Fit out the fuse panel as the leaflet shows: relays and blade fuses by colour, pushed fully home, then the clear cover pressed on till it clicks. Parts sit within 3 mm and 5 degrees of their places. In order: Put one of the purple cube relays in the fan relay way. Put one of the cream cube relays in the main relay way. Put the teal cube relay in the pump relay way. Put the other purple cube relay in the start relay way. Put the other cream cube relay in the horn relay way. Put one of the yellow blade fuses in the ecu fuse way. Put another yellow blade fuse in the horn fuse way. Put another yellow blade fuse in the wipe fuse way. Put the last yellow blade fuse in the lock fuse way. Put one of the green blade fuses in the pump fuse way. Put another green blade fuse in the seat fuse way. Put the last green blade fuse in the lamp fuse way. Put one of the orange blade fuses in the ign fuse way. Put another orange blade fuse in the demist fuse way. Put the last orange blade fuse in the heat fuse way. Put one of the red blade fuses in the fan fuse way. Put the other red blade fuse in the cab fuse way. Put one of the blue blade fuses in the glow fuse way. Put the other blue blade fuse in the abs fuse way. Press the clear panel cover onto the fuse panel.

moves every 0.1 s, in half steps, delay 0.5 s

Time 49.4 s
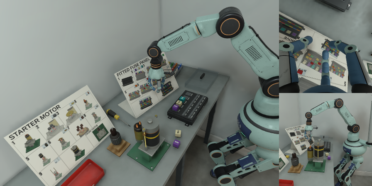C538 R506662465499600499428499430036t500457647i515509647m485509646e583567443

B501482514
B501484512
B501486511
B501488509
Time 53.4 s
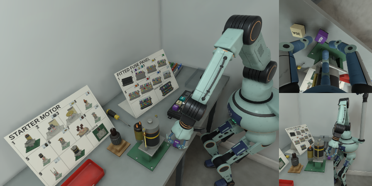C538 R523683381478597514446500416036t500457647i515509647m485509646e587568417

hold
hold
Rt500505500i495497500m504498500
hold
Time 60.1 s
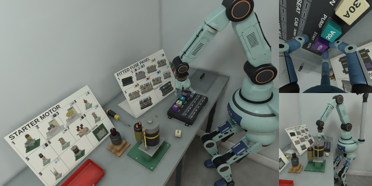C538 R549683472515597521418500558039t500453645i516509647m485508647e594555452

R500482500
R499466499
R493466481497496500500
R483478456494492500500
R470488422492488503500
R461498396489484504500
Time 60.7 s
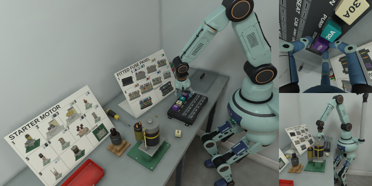C538 R549682472515597521418500558036t500457646i515509647m485508647e595555452

R459502383488484505500
R456502381488482505500
R454500377485480505500
R454502377485480505500
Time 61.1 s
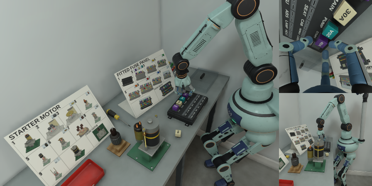C538 R546676465513597519416501554036t500457646i515509647m485508647e598553450

R454502377486482507500
R456502381488482508500
R461508393488482508500
R468516413489486506500
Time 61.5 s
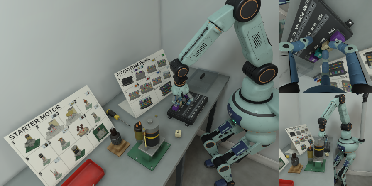C538 R537676439508599512409502542036t500457646i515509647m485508647e594556443

R480528447493492505500
R491536476
R498524496
hold
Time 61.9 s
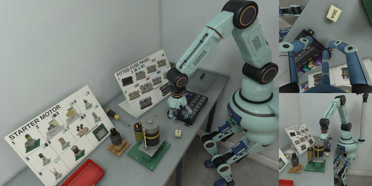C538 R528676412503600504404501529036t500457646i515509647m485508647e589561435

hold
R500500500
R500502500
R501514499
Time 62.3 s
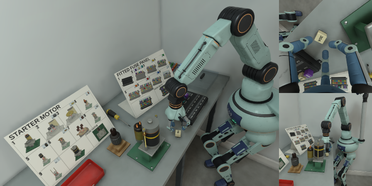C538 R525682402500600501403500524036t500457646i515509647m485508647e585564431

R501528499500498500500
R501534499
R501530499
R500518500
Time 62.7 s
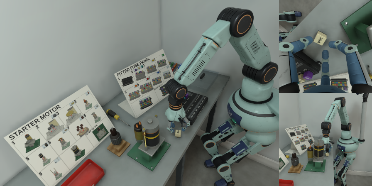C538 R525683402500600500403500524036t500457646i515509647m485508647e585564431

R500506500
hold
hold
Rt500504500i495497500m504498500
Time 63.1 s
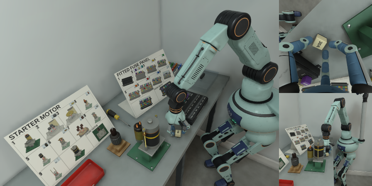C538 R525689402500600500403500523036t500457646i515509647m485508647e582567430

hold
Rt500504500m505498500
Rt500504501i495497500m505497500
Rt500504501i495497500m505497500
R500498500t500505500i495497500m505497500
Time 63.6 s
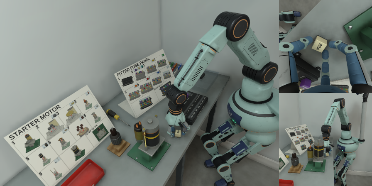C538 R525690402500600500403500523035t500458646i514509647m485508647e582568430

R500482500t500501499m505497499
R502462504t500509497i490494493m509494494
R508436518500502500500t500524491i474484478m525485479
R515420537500506500500t500537483i463478461m536479462
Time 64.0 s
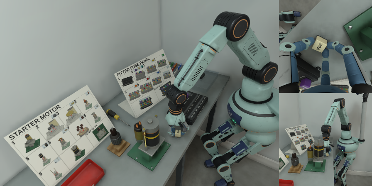C538 R525690402500600500403500523023t500463647i509505647m491505647e582568430

R527432569499512499500t500539480i462478456m538478457
R538458595500516497500i463478457
R544480611501516499500t500537481m537478458
R547494616500518500500
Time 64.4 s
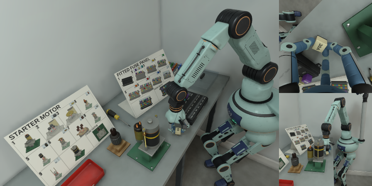C538 R526682404500600500403500524016t500464646i505503646m494503646e586563432

R550500619501518499500
R550500619501518499500
R548500618503518500500
R547500616503518500500
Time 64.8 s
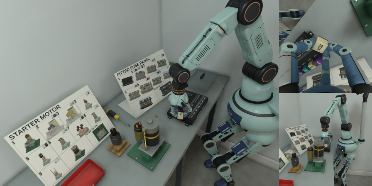C538 R533671423500600500406500533014t500467645i505504646m495504645e597554442

R548500618501518499500
R547502616501518499500
R542504604501516499500
R535506587503512500500
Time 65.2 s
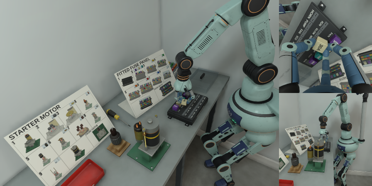C538 R543671449500600499411500546014t500467645i505504646m495504645e606549449

R522516554503508500500
R510524525
R502520507
R499508501501500499500
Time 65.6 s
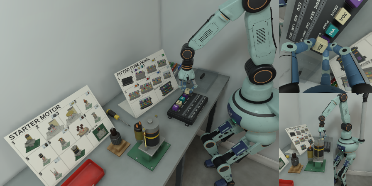C538 R553671474500600499418501557014t500467645i505504646m495504645e611548454

hold
hold
R500512500503500500500
R500522500
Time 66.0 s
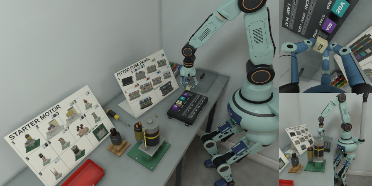C538 R555675481500600500420500560014t500467645i505504646m495504645e608549456

R501522499501500499500
R500518500
R500514500
R500510500
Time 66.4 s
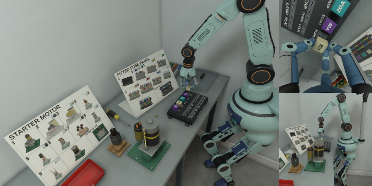C538 R555676481500600501420500560014t500467645i505504646m495504645e607549456

R500506500
hold
hold
R500510500
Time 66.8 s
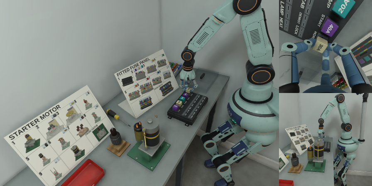C538 R555681481501600501420500560014t500467645i505504646m495504645e604550457

R500518500
R500522500
R500526500
R500528500
R500524500i463477458
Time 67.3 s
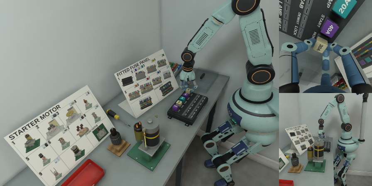C538 R555681481501600501420500560014t500467645i505504646m495504645e603551458

hold
R500522500
R500510500
R500498500
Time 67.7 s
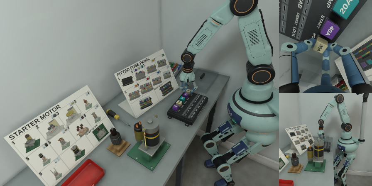C538 R555684481501600501420500560014t500467645i504504645m495504645e601552458

R500496500
hold
hold
Rt500497499i491493491m508493492
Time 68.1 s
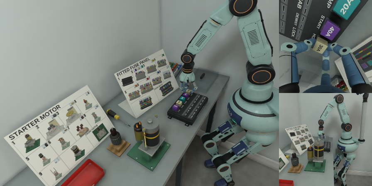C538 R555684481501600501420500560014t500467645i504504645m495504645e602552458

Rt500482499i511504501m490504501
Rt500476498
Rt500479499
Rt500500501i506503502m493504502
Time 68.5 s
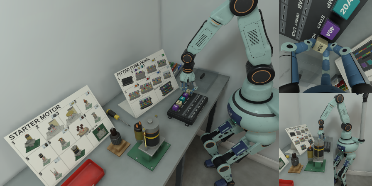C538 R555683481501600501420500560014t500467645i504504646m495504645e602551458

Rt500511503i502501501m497501501
Rm499500500
Rt500507501
hold
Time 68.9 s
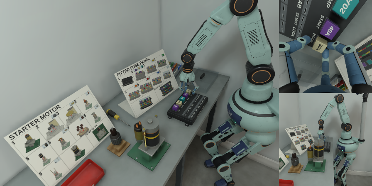C538 R555683481501600501420500560041t500445644i513508646m487508646e602551458

Rt500501500
hold
hold
R500484500
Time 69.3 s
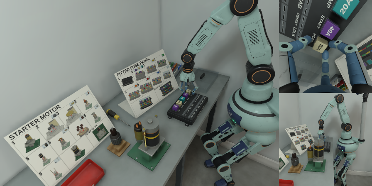C538 R555683481501600501420500560037t500456646i515509647m485509647e602551458

R500470503
R501464520
R503466542500498500500
R502472574500496500500
R503476602500496500500
R506480614500496500500
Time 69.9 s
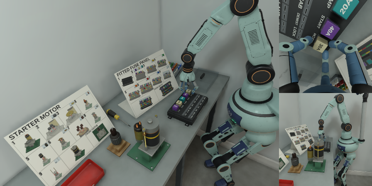C538 R555681481501600501420500560036t500457646i515509647m485508646e605550457

R504482619500496500500
R500482620500496500500
R497486621501496499500
R489492621501496499500
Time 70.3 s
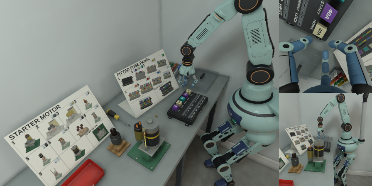C538 R556674493500600501419500559036t500457646i515509647m485508646e606550461

R482498620501496501500
R473504618501496501500
R467510615503496500500
R462516613501496499500
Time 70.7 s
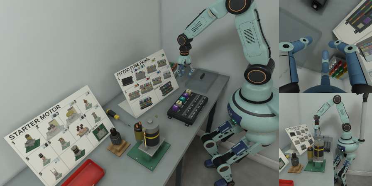C538 R556669519500600500417500556036t500457646i515509647m485508646e602554472

R456520613500496500500
R451522609501496501500
R451524606501496501500
R456530595501496501500
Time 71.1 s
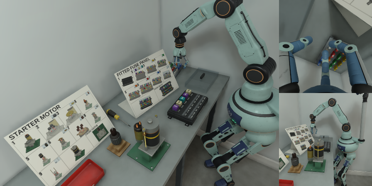C538 R551669545500600500415500553036t500457646i515509647m485508646e595564488

R463534574
R477536544
R490534518
R496520504501498501500
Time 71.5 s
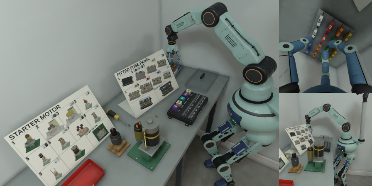C538 R541673570501600499414501551036t500457646i515509647m485508646e587583507

hold
hold
hold
Rt500520500i501501499m499501500
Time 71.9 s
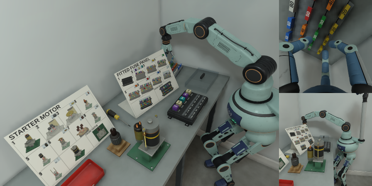C538 R534680583501600499413501550036t500457646i515509647m485508646e584599516

hold
Rt500517500i501501500
hold
hold
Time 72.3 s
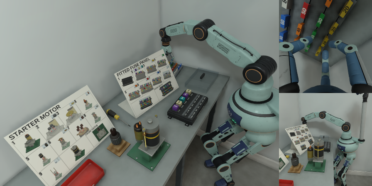C538 R534682584501600500413501549036t500457646i515509647m485508646e584599516

hold
hold
hold
hold
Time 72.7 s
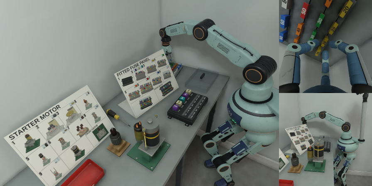C538 R534682584500600500413500549025t500476647i516509646m484509646e584599516

R499512499
R497524500
R497526500
R497524500
R500516500
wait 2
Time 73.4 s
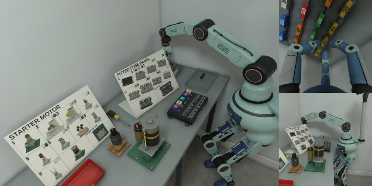C538 R534684583501600500413501549024t500477647i517510647m484509646e583600516

hold
Rt500505500i495497500m504498500
hold
Rt500505500i495497500m504498500
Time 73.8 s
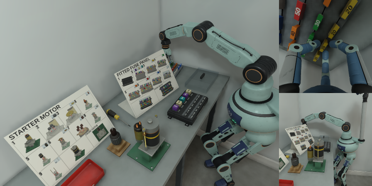C538 R534688584501600500413501549024t500477647i517510647m484509646e583602517

Rt500505500i495497500m504497500
Rt500505500i495497500m504497500
R500496500t500503500i495497500m504497500
R500482500t500500499i494496499m505497499
R500462497i494496499m506497499
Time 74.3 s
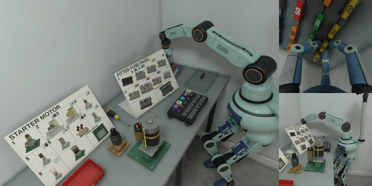C538 R534688584500600500413500549017t500481647i513508647m487508647e583602517

R505438488t500500499m506497499
R511424472i498498499m503498500
R525442439500502500500t500515493i481489486m517490488
R535470406500504500500t500528484i467481469m531482471
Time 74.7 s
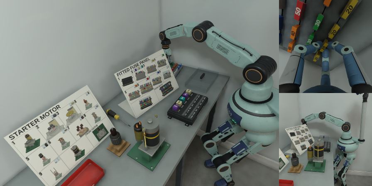C538 R534687584501600500413501549010t500484647i509506648m490506647e583601516

R544488387500504500500t500536474i460477452m538478455
R547496381t500534475i461477454m537479457
R548500379499504499500
R546500378i461477455
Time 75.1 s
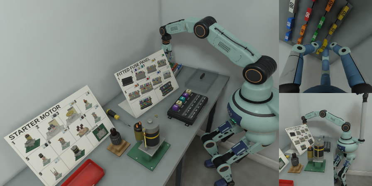C538 R535674579500600500413500549006t500482647i507504648m493504648e586587509

R543500376499504499500
R538500376
R533500375497504497500
R529500374
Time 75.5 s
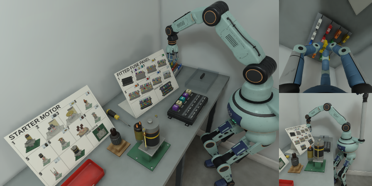C538 R545672555499600501414499551000t500486645i505503646m495503645e593566491

R523500371497504500500
R521500371497504500500
R515500372499504499500
R509500372
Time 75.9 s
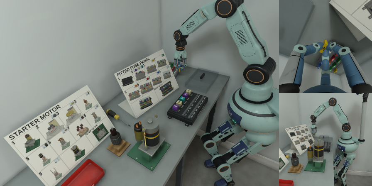C538 R555672528500600501415499553000t500487645i504503646m495503645e601554474

R505500374499502499500
R504500372497504500500
R501500370497504500500
R499500374497504500500
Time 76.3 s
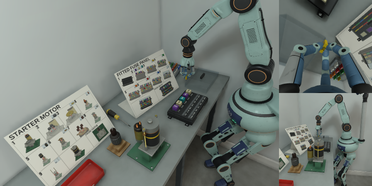C538 R561672500500600501417499556000t500487645i504503646m495503645e610548459

R499508390
R499518408
R498528442499502499500
R497532476
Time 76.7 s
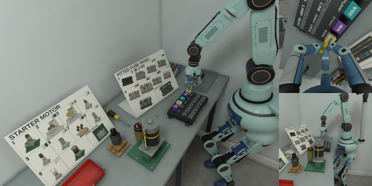C538 R563672472500600501419499558000t500487645i504503646m495503645e619545451

R497522495
R500508500497500500500
R500502500
hold
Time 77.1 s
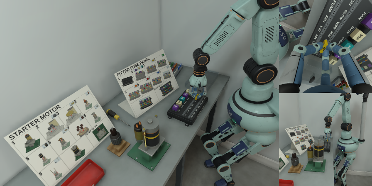C538 R563674450500600501420499559000t500487645i504503646m495503645e618545449

hold
hold
R500504500497502503500
R500508500495502506500
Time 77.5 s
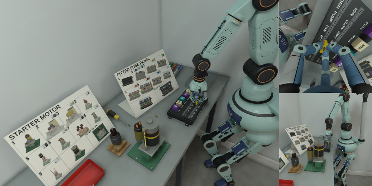C538 R563678448500600500420500560000t500487645i504503646m495503645e615546449

R500510500496502507500
R500510500
R500510500499500501500
R500510500
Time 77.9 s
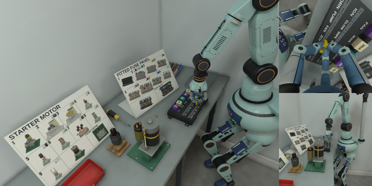C538 R563679448499600499420500560000t500487645i504503646m495503645e615546449

hold
hold
R500510500t500532477m536478458
R500520500
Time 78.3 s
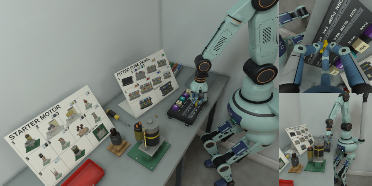C538 R563681448496600497421499561000t500487645i504503646m495503645e614546449

R500524500
R501526499
R501530499t500532477
R500530500m536478459
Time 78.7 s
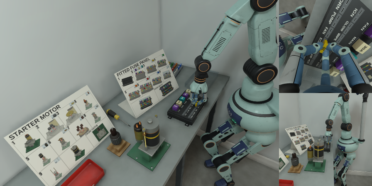C538 R563682448496600497421499561000t500487645i505503646m495503645e613547449

hold
R499520499
R499510499
R500498500
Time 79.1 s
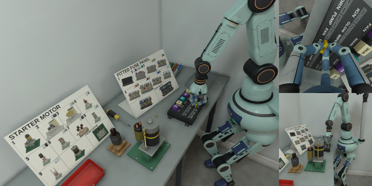C538 R563684448496600497421499561000t500487644i504503646m496504645e610548449

R500498500
hold
hold
Rt500500497i487492488m508494492
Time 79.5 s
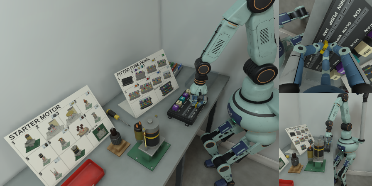C538 R563684448496600497421499561000t500487644i504503646m496504645e611548449

Rt500484499i510505500m488506502
Rt500486496
Rt500485497i511506502m490506502
Rt500498501i509505502
Rt500504504i505502501
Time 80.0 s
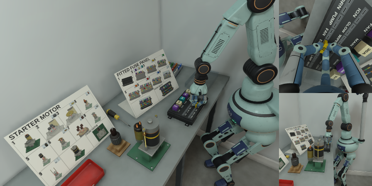C538 R563684448496600497421499561000t500487645i504503646m495504645e611548449

Rt500507504i502501500
Rt500505503
hold
hold
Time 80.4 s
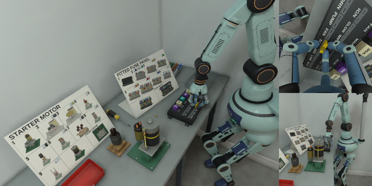C538 R563684448496600497421499561026t500471641i514508646m485509647e611547449

hold
hold
R500484500
R497468503
